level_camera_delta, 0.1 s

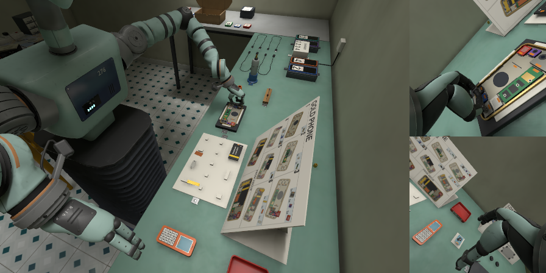R -164 361 100, 0 100 0, 93 0 -38, 81, tips 13 -10 103, 18 89 104, 3 90 105. L 141 609 760, 0 100 0, -96 0 29, 0, tips 15 -33 90, 16 -42 91, 6 -36 57. Base. Camera 629, -2 74 68, 100 2 0

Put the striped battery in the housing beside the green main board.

R500500500 L500498495500500500501t501500500i500499500m500500500 B500500500
